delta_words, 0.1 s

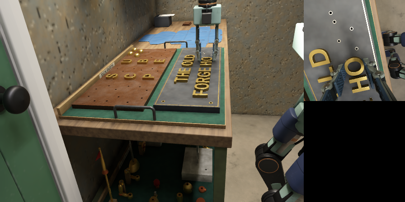R 186 298 930, -1 100 0, 97 1 -24, 41. Base. Camera 1202, -4 46 89, 100 9 0

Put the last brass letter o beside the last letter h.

R down 2 tipaway 0 open 10 B500500500
